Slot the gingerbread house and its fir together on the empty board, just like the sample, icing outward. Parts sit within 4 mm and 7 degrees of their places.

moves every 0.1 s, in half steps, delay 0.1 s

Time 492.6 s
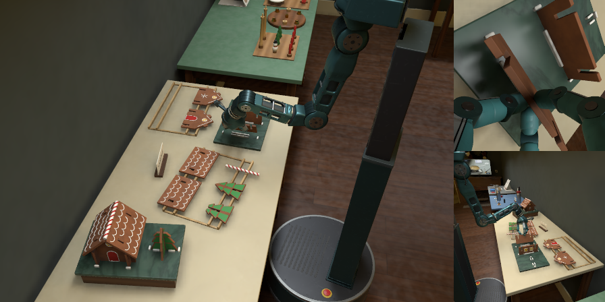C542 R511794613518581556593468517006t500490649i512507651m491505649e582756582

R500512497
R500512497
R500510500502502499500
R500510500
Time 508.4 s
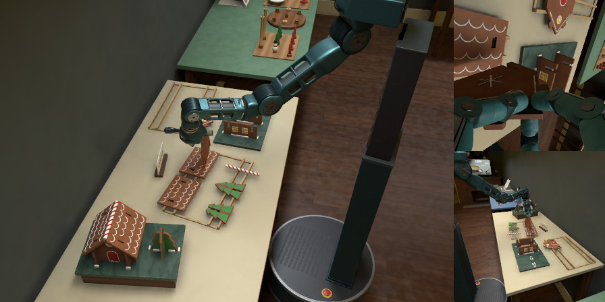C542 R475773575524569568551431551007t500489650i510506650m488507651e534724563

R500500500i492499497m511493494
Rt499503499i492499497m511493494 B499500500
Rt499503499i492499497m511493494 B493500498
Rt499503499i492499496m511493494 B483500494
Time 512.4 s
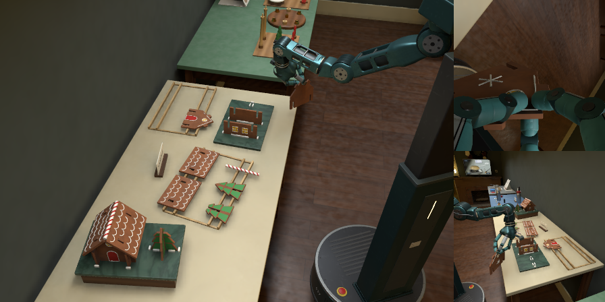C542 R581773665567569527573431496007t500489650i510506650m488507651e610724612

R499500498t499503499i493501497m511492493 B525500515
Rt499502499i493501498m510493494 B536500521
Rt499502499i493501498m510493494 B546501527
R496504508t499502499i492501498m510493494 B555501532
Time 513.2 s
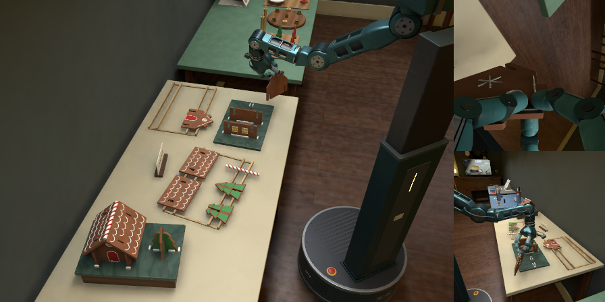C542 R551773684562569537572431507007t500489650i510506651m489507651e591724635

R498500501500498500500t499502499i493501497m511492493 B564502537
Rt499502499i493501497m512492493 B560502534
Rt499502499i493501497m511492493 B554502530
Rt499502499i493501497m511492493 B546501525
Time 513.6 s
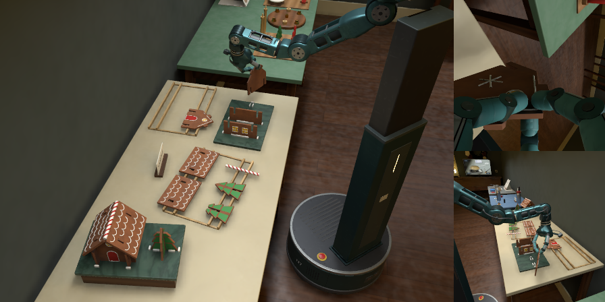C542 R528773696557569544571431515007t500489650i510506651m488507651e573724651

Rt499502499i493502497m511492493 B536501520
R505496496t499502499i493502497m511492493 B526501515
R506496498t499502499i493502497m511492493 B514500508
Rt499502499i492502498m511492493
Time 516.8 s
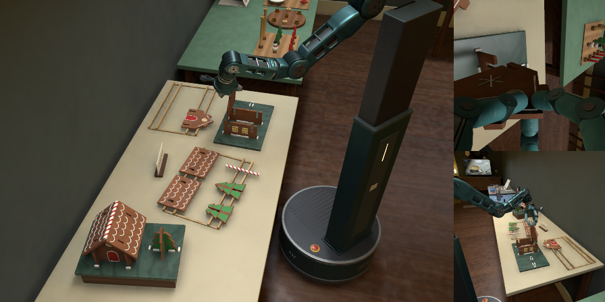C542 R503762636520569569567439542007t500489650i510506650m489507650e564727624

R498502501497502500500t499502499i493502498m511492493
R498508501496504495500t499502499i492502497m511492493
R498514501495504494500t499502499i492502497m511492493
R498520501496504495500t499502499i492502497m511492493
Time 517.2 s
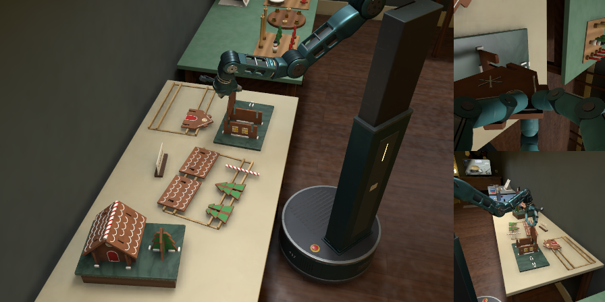C542 R503763636522570568566438542007t500489650i510506651m489507650e563726624

R497524500498502497500t499502499i493502498m510492493
R499526498t499502499i493502498m510492493
R500526500t499502499i493502498m511491493
R501528502t499502499i492502497m511491493
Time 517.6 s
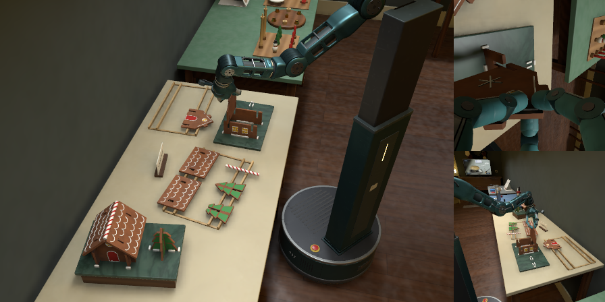C542 R502769636525571566565437542007t500489650i510506651m488507650e562725625

R500526500t499502499i492502497m511491493
R500524500t499502499i493502497m511491493
R500516500t499502499i493502497m511491493
Rt499502499i493502498m510491493
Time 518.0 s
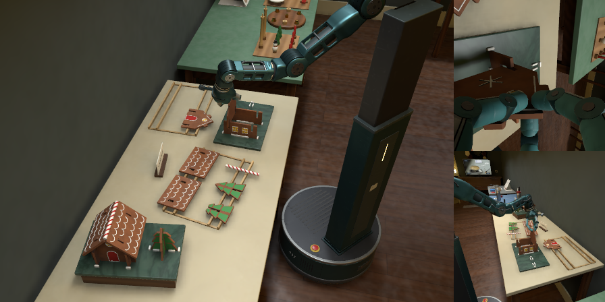C542 R502774636525571566565437542007t500489650i510506650m489507650e563725625

Rt499502499i493502498m511491493
R502500499t499502499i493502498m511491493
Rt499502499i493502498m511491493
Rt499502499i493502498m511491493
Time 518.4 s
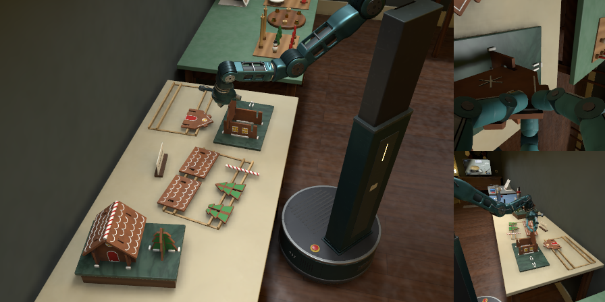C542 R503775636525571566566437542007t500489650i510506651m489507650e563726625

Rt499502499i493502497m511491493
Rt499502499i493502497m511491493
R500500500t499502499i493502497m511491493
R500502500503500500500t499502499i493502498m511491493
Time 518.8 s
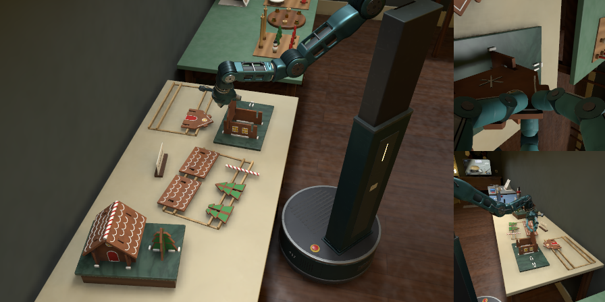C542 R503775636525571566566437542007t500489650i510506650m489507650e563726625

Rt499502499i493502498m511491493
Rt499502499i493502498m511491493
Rt499502499i493502498m511491493
Rt499502499i493502498m511491493
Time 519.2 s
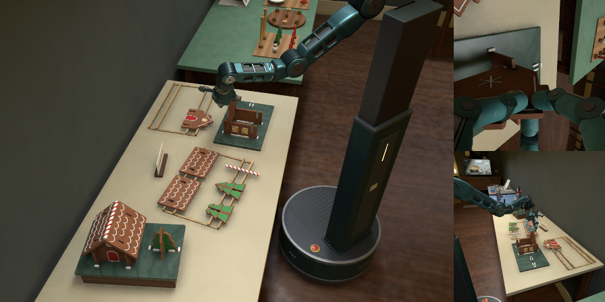C542 R502775636525570567566437541008t500489650i510506650m489507650e563725624

Rt499502499i493502498m511491493
Rt499502499i493502498m511491493
R501500502500498500500t499502499i493502497m511491493
R501502502t499502499i493502497m511491493
R502504499t499502499i493502498m511491493
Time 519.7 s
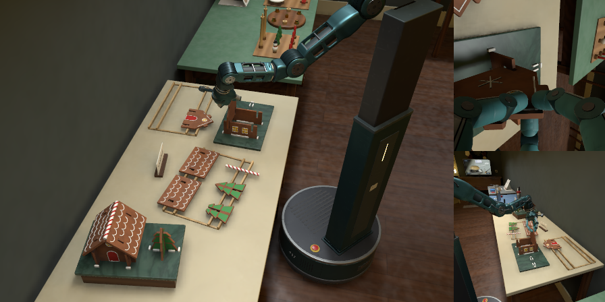C542 R502775636524570567565437542007t500489650i510506651m489507650e563726625

R502506499t499502499i493502498m511491493
R500506500t499502499i493502498m511491493
R501506502t499502499i493502498m511491493
R501504502t499502499i493502498m511491493
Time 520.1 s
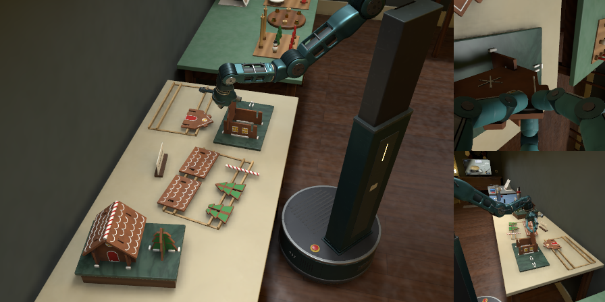C542 R503776636524570567565437542007t500489650i510506651m489507650e563726625

R500504500t499502499i493502498m511491493
R500506500t499502499i493502497m511491493
R500508500t499502499i493502497m511491493
R500510500t499502499i493502497m510491493
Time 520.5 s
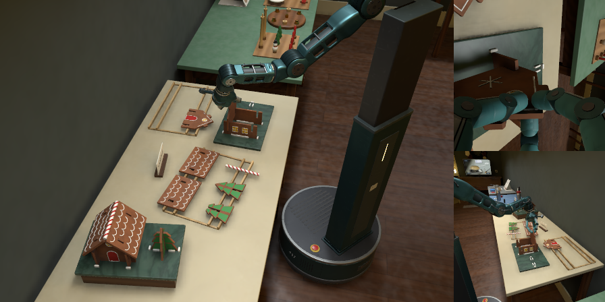C542 R503778636524570567565437542007t500489650i510506651m489507650e563726625

R500510500t499502499i493502498m510491493
R500510500t499502499i493502498m511491493
R500510500t499502499i493502498m511491493
R500510500t499502499i493502498m511491493
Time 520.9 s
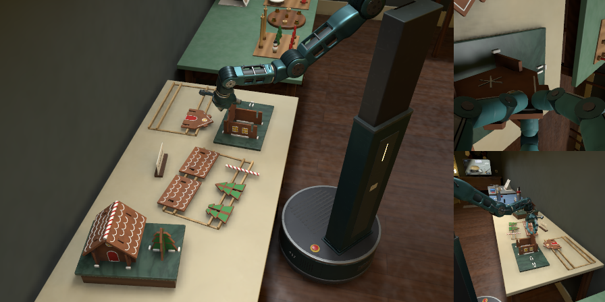C542 R503780636524570567565437542008t500489650i510506650m489507650e563726625

R502512499t499502499i493502498m511491493
R500512500t499502499i493502498m511491493
R500510500t499502499i493502497m511491493
R500510500t499502499i493502497m511491493
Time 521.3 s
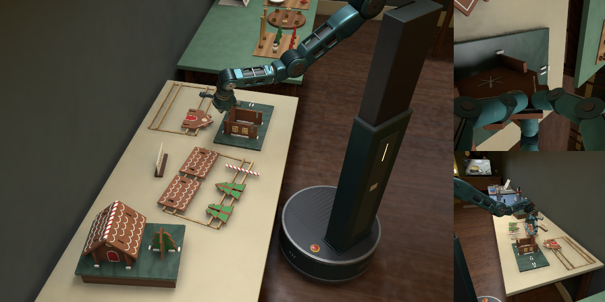C542 R503783636524570567565437542007t500489650i510506651m489507650e563726624

R500510500t499502499i493502498m510491493
R500510500t499502499i493502498m510491493
R500508500t499502499i493502498m511491493
Rt499502499i493502498m511491493
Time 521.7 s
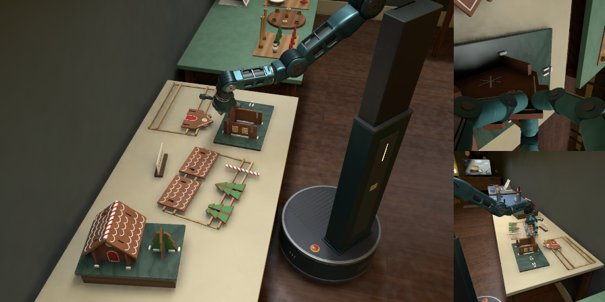C542 R503785636524570567565437542008t500489650i510506651m488507650e563725624

Rt499502499i493502498m510491493
Rt499502499i493502497m510491493
Rt499502499i493502497m511491493
Rt499502499i495501498m509493495
Rt500501500i498501500m503497499
Rt500499500i500500501m499500500
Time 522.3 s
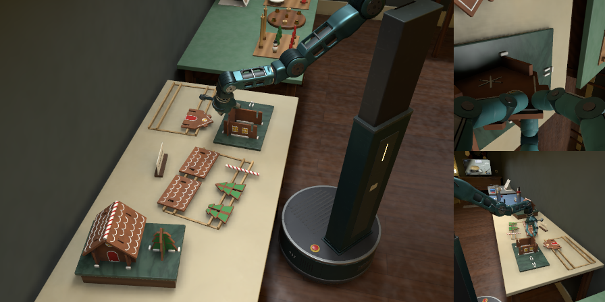C542 R503785636524570567565437542008t500489650i511506650m488507651e563725624

Rt500498500i501501500
Rt500497500i502501500m499501499
Rt500497500m499501499
Ri503502500m498501500
Ri502501500
Rt500498501i503502501
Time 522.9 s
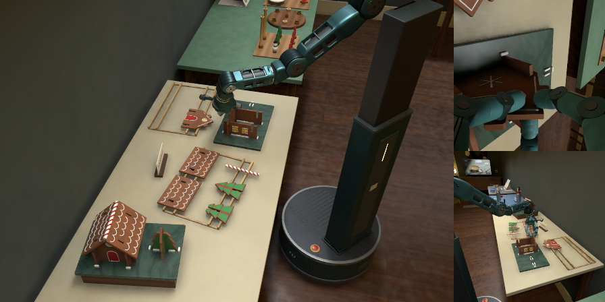C542 R503785636524570567565437542015t500485650i513508651m485509650e563725624

Rt500496502i503502501m498501501
Rt500495502
Ri502501501
Rt500498501m498501501
hold
R500496497t500499500i501501500
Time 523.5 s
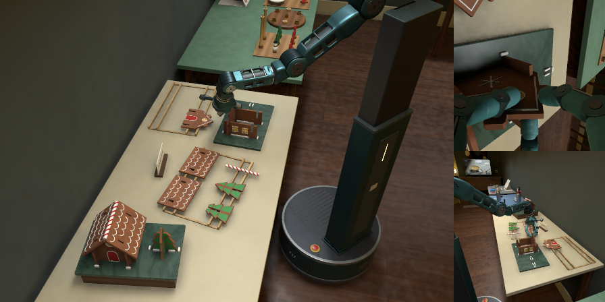C542 R503785636524570567565437542023t500480652i517510652m483510652e563725624

R498492494
R495482484
R490474475
R485466468496494501500
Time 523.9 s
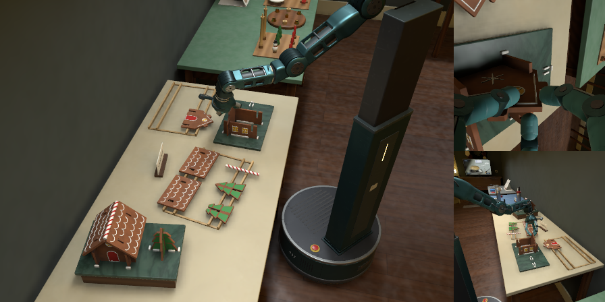C542 R502783634524570567565437542025t500479652i518510652m482510652e562724623

R481460469490488503500t500497500i502501500m497502500
R475462484477476506500t500492500i506504500m493504500
R468468505465464510500
R460472529457454516500
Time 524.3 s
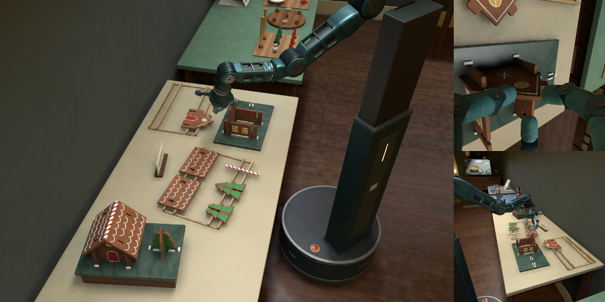C542 R496775628513579560560445558034t500474652i521512652m478513652e562724623

R455474546452448520500
R458476556449446525500
R465476558450446530500
R475476555450448534500
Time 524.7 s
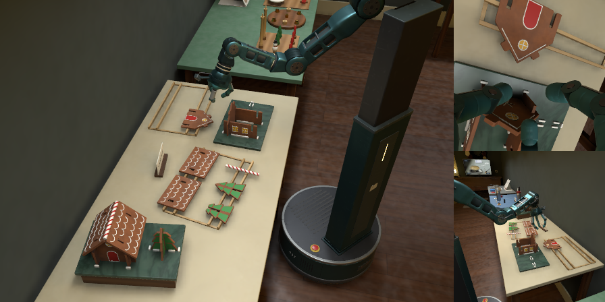C542 R487770637481594528537481591040t500471652i524514652m475514652e566732639

R482476552452450536500
R491480543456454537500
R494486535459460538500
R497490522466470532500
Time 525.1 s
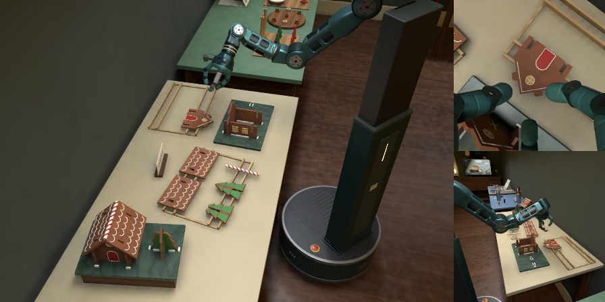C542 R483765646453587484502519598040t500471652i524514652m475514652e571736656

R499492511477480523500
R498496504490490513500
hold
R500500497
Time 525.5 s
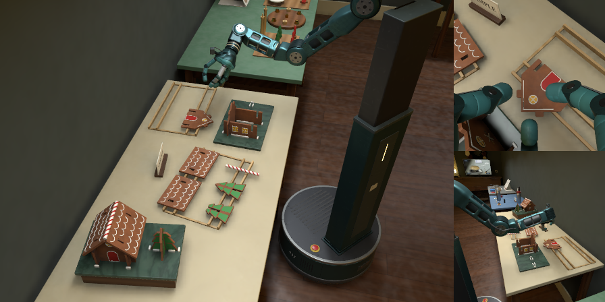C542 R482764649445576466487532594040t500471652i524514652m475514652e573736663

R500500497499500498500
hold
hold
hold
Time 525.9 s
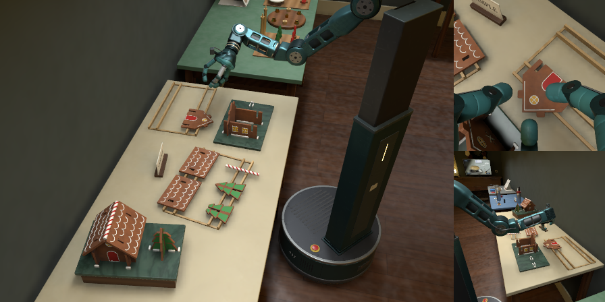C542 R482764648445576466487533594040t500471652i524514652m475514652e573736663

R500506500e500506500
R500518500e500518500
R500530500e500532500
R500542500e500540500
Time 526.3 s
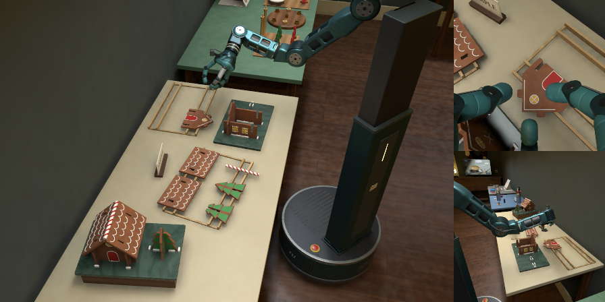C542 R482766648445576466487533594040t500471652i524514652m475514652e573738663

R500552500e502544499
R500550500e502544499
R500546500e500544500
R500544500e500544500
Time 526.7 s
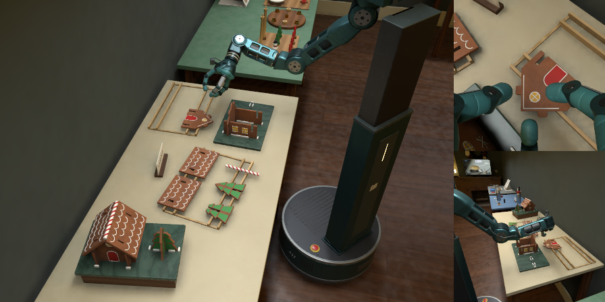C542 R482777648445576466487533594040t500471652i524514652m475514652e573747663

R500542500e500544500
R501542502e500544500
R501542502e500544500
R500544500e500542500
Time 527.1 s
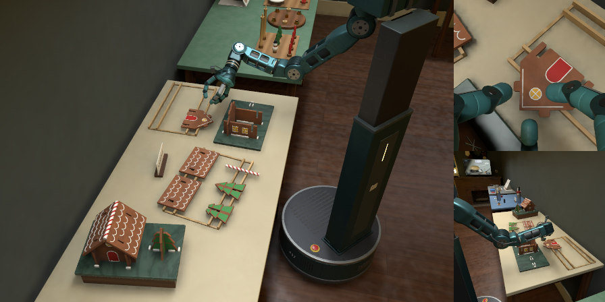C542 R482787648445576466487533594040t500471652i524514652m475514652e573756663

R500540500e500540500
R500540500e500540500
R500540500e500542500
R500538500e500542500
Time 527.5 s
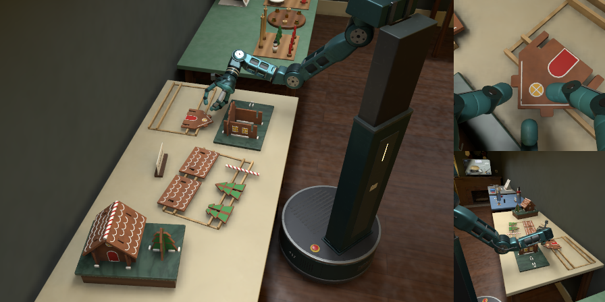C542 R482796648445576466487533594040t500471652i524514652m475514652e573765663

R500530500e498540501
R500518500e498528501
hold
hold
